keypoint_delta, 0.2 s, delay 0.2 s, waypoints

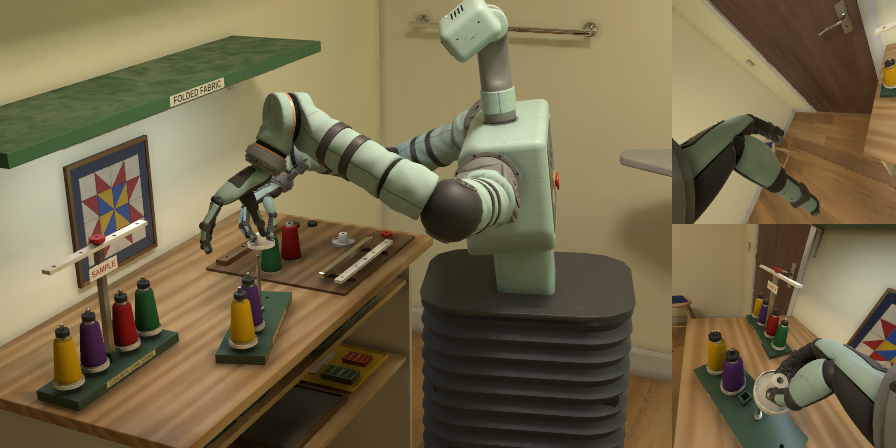R -181 758 2010, 10 87 -48, -98 0 -19, 16, tips 13 25 105, 17 54 105, 4 55 105. L -171 554 1462, 0 100 0, 84 0 54, 81, tips 13 10 103, 18 -89 104, 3 -90 105. Base. Camera 948, -1 34 94, 100 3 0

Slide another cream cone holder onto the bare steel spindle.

R490500480489500498519500502t499507498i500497499m500495498 L501500501499500499499499500 B500500500
